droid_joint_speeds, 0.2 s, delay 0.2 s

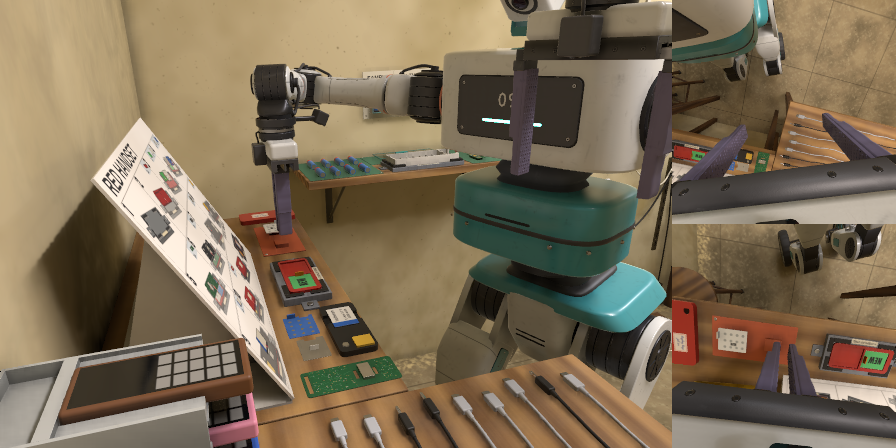R joints 97 74 -89 122 -84 95 -108, 367 -319 47, 0 1 -100, 39 92 1, 14. L joints 133 48 -91 121 131 -101 77, 293 179 219, 0 0 -100, 0 100 0, 128. Torso joints 284. Base. Camera 819 423 358, -58 -74 -34, -78 62 -4

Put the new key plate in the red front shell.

[-0.06, 0.57, 0.07, -0.04, -0.05, 0.06, -0.61, 0.89, 0.00, 0.00, 0.00, 0.00, 0.00, 0.00, 0.00, 0.00, 0.000, 0.000, 0.000, 0.00]
